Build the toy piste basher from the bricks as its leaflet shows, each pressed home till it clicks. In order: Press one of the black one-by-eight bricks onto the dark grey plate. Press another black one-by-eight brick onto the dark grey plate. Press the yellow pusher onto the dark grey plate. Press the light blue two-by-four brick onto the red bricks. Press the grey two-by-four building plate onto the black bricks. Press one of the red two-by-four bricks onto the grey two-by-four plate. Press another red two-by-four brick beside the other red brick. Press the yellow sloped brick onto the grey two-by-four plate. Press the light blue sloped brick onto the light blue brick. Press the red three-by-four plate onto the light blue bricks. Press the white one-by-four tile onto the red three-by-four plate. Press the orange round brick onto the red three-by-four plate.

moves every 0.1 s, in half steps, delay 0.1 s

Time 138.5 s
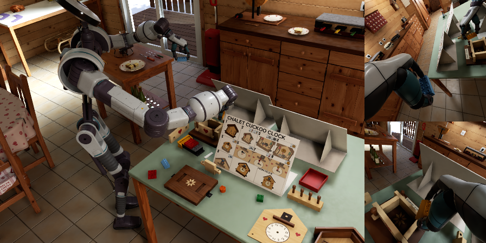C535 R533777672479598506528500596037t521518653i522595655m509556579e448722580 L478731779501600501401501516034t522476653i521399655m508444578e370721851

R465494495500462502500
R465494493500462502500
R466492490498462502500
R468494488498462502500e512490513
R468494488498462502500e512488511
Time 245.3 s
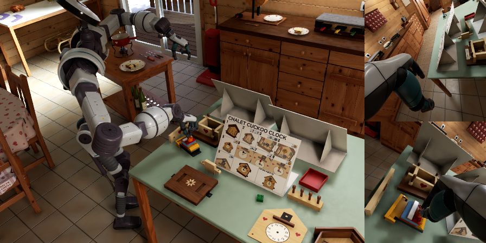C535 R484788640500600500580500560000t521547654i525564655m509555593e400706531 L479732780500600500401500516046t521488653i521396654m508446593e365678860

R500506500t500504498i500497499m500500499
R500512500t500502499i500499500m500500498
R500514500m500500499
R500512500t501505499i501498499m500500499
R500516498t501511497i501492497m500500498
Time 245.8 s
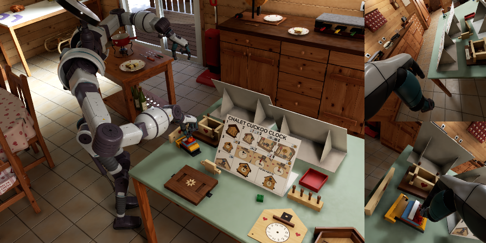C535 R484789640500600500580500560000t521547654i525564655m509555591e401707531 L479731780500600500401500516046t521488653i521396654m508446593e365678860

R500522498t503524491i504479491m500500496
R500526498t505535484i507467483
R499530496t505537483i507464481m500500496
R499534496m500500496
R499538496i507466481m500500496
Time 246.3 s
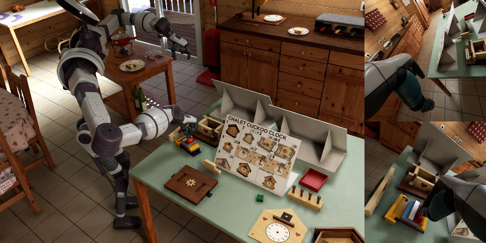C535 R484790641501600501580499560000t520547654i526560654m509555585e400707532 L478732780500600500401500516046t521488653i521396654m508446593e365678860

Rm500500496
Rm500500496
R497528496m500500496
R497520496m500501497
R499512496
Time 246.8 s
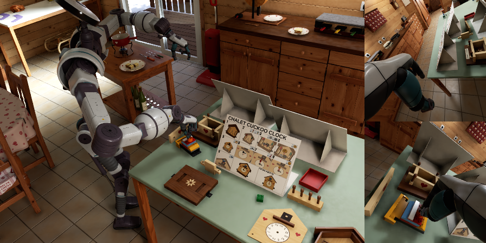C535 R484790640500600501580499560000t520547654i526559654m509555579e400707531 L479732780500600500401500516046t521488653i521396654m508446593e366678860

R500502498
R500486498
R500468498t501503499i499504501m500499502
R500450498m500499507
R498450500t503514496i501491497m500499509
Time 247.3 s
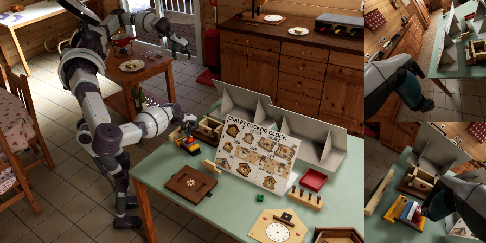C535 R484785640500600500580500560000t520548653i525563655m509555580e400706531 L479731780500600500401500516046t521488653i521396654m508446593e365678860

R498468502t506537483i507465482m500500503e501482496
Rm500500497
R502502500t503508498i501493498m500500496
Rt504511496i502490496m500500499
Rt504512496i502489496m500500499
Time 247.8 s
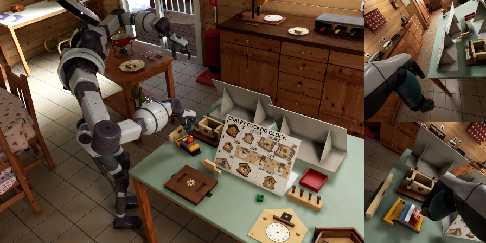C535 R484779640500600500580500560000t519549653i525563655m509555583e400703530 L479731780500600500401500516046t521488653i521396654m508446593e365678860

Rt505523490i505478490m500500496
Rt504518493i503483493
R500506500t503510496i503491496m500500497
R500514498t502502499i501499500m500501497
R499520496t501499499i498501500m500502499
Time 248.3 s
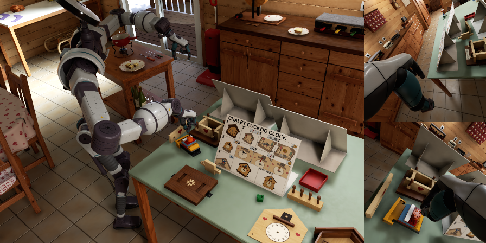C535 R484780640500600500580500560000t520550652i529563655m509555579e400703530 L479731780500600500401500516046t521488653i521396654m508446593e365678860

R499522496i499500500m500500502
R499522496m500499505
R497522496i500502500m500499505
R498520498m500500504
R500520498m500500503
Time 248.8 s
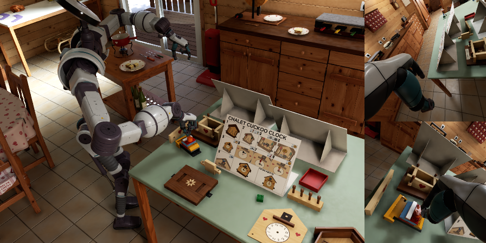C535 R484786639500600500580500560000t519546652i527561654m509555583e400705530 L479731780500600500401500516046t521488653i521396654m508446593e365678860

R500518498
R500516498t501503499
R500514500m500500501
R500514500
R498516500t501503499
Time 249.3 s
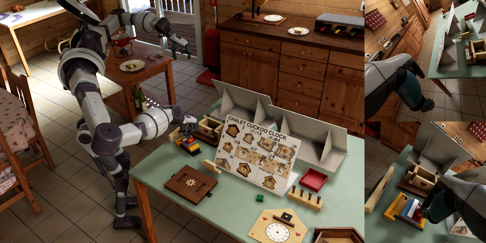C535 R484790639500600500580500560000t519546652i527561654m509555585e400706531 L479731780500600500401500516046t521488653i521396654m508446593e365678860

R498518500i500504501
R500520500t502514496i501493497
R500526500t504526490i503481490m500500499
R498530502t506536485i505472484m500500497
R498536500m500500496
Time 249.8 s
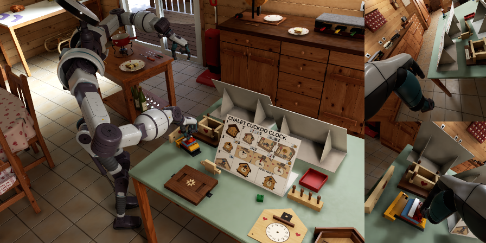C535 R484791639500600501580499560000t517547652i526558653m509555585e400707531 L478731780500600500401500516046t521488653i521396654m508446593e365678860

R499540496m500500496
Rt509534485i507470482m500501497
R499534496m500501498
R499522496m500501498
R500512498i507469482
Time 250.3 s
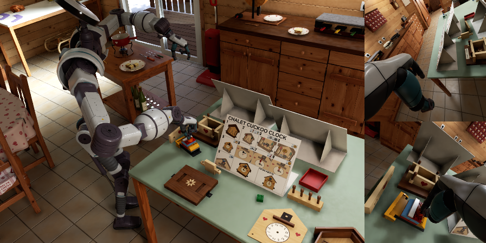C535 R484791639500600500580499560000t516550651i526558653m509556580e400707531 L478732780500600500401500516046t521488653i521396654m508446593e366678860

R500500498t510534485i506471484
R500486498
R502470500t510533486
R500454500t509529488i505472486
R498448500t510532486i506469483
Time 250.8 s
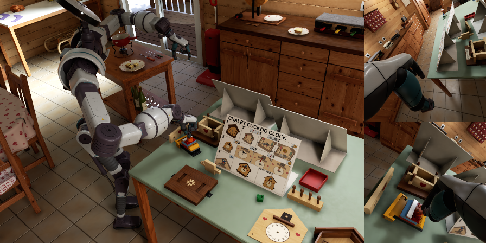C535 R484786639500600500580500560000t515552651i526561654m509556578e400706530 L479731780500600500401500516046t521488653i521396654m508446593e365678860

R500458500
R500480500t507505499i500496498m500499503
Rt509522491i504480490m500499504
Rt510533485i506468483m500499503
Rt509530486i506471485m500501498
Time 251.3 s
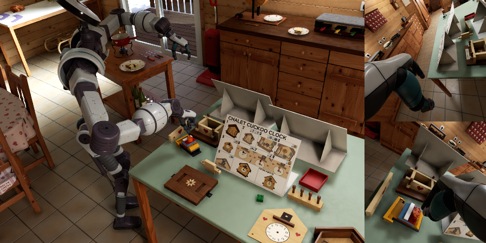C535 R484779639500600500580500560000t515552652i526561654m509555582e399703529 L479731780500600500401500516046t521488653i521396654m508446593e365678860

R500492500t509523490i505478489m500500498
R500478500t507497498i501504499m500499504e502486498
R500458500t504469502i498534503m500498509e501478496
R500440500t502461502i497543503m499500511
R500428500t502465501i497535501m499501508
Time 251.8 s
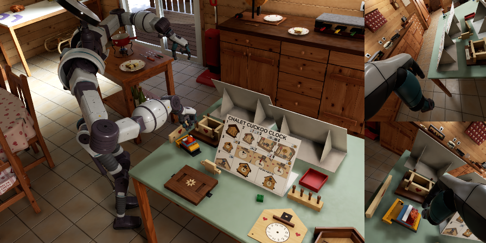C535 R484773639500600500580500560008t518537652i525579656m509554587e399700529 L479731780500600500401500516046t521488653i521396654m508446593e365678860

R500420500i498516498m500501504
R500426500t503494500
R500436502
R502450502
R502464500
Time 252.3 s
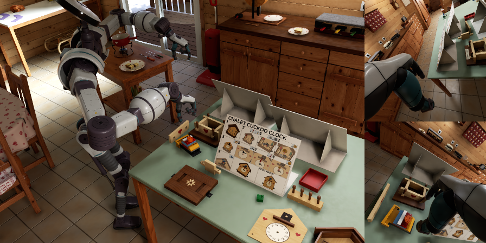C535 R484753639500600500580500560048t521511653i522604655m509555592e398694528 L479731780500600500401500516046t521488653i521396654m508446593e365678860

R500478500i499499500
Rt500501500
Rt501501500
hold
hold
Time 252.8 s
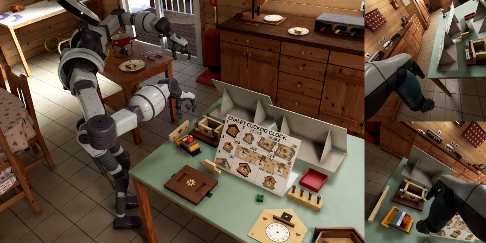C535 R484749639500600500580500560046t521512653i521604655m509555592e398693527 L479731780500600500401500516046t521488653i521396654m508446593e365678860

hold
hold
hold
hold
hold
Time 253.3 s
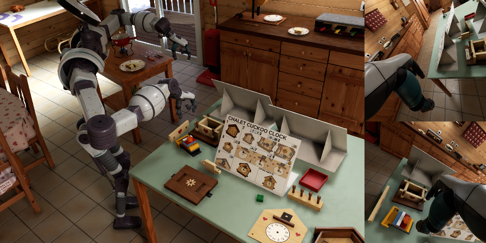C535 R484749639500600500580500560046t521512653i521604655m509555592e398693527 L479731780500600500401500516046t521488653i521396654m508446593e365678860

done
